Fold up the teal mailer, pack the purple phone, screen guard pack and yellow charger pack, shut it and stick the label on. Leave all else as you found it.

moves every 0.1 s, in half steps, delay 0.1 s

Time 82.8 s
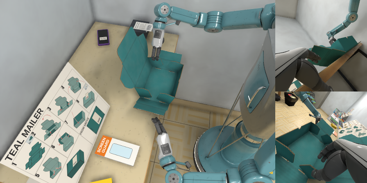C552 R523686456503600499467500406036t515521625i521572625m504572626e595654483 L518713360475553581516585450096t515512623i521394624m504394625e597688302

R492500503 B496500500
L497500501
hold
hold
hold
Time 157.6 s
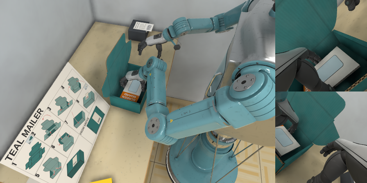C552 R513684455483598503403483517082t515498624i521595625m504596625e608656484 L492702415500600500594500465082t515501625i521404626m504403625e517656333

L500514500
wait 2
Lt501487501i499510501m500504500
Lt500496500i500503500m500501500
L500502500t500501500i500499500m500499500
Lt500501500i500499500m500499500
Lt500501500i500498500m500498500
Lt500501500i500498500m500497500
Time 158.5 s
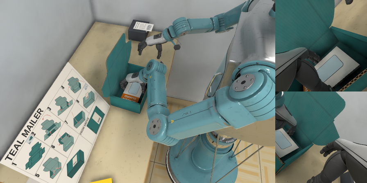C552 R513684455483598503403483517082t515498624i521595625m504596625e608656484 L492705415500600500594500465087t515503624i521402625m504402625e518657332

Lt500504500i500498501m500495500
Lt500505500i500496500
L500500500
hold
Lt500501500
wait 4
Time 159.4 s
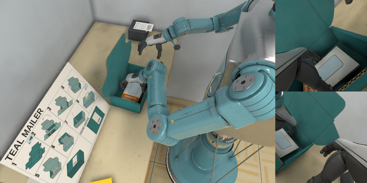C552 R513684455483598503403483517082t515498624i521595625m504596625e608656484 L493705415500600500594500465096t515509624i521397625m504397625e518657332

hold
L499498502
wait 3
L503468499e487488500
L505434498
L505418498
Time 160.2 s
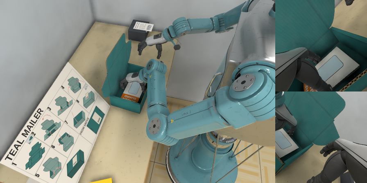C552 R513684455483598503403483517082t515498624i521595625m504596625e608656484 L493703415500600500594500465096t515509624i521397625m504397625e517657333

L504416496498502499500
L495400479500512496500
L487388458504524493500e455456455
L483390436506532492500
L483406418506538492500
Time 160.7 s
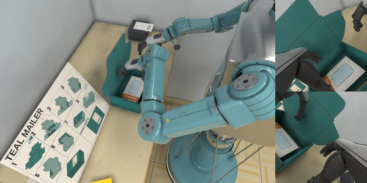C552 R513684455483598503403483517082t515498624i521595625m504596625e608656484 L492678411502600502590499457096t515509624i521397625m504397625e510649329

L484438398505542494500
L483472382505542494500
L484506376504540496500
L483532373504536497500
L483548377503532499500
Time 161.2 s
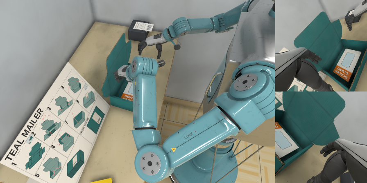C552 R513684455483598503403483517082t515498624i521595625m504596625e608656484 L488665384508600505570498428096t515509624i521397625m504397625e509638295

L482556379503530499500
L478560382502526501500
L474560382501524503500
L471560383500522504500
L468556381500522504500
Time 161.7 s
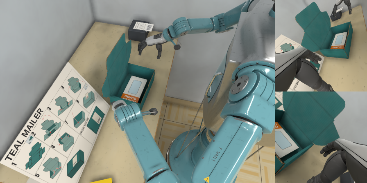C552 R513684455483598503403483517082t515498624i521595625m504596625e608656484 L483679352509600505548500412096t515509624i521397625m504397625e524620266

L464548379500522504500
L460540379497520505500
L455530379496520507500
L453520380496520507500
L448504380496518507500
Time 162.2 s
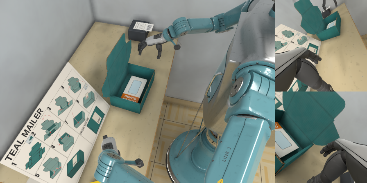C552 R513684455483598503403483517082t515498624i521595625m504596625e608656484 L473691320504600502531501405096t515509624i521397625m504397625e528611261

L448496389496516507500
L465494431
L487498476
hold
hold
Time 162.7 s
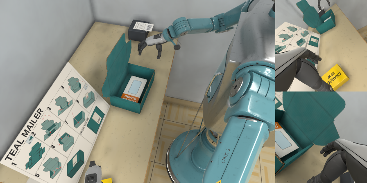C552 R513684455483598503403483517082t515498624i521595625m504596625e608656484 L462691298500600501521501402096t515509624i521397625m504397625e528615262

L500524500t500497500i500501500m500504500
L498548499t500491500i500507500m500509500e491530513
L498558499t500491501i500509501m500505501
L496554500t500495502i500502501m500501501
L500544500t500504499i500500499m500502500
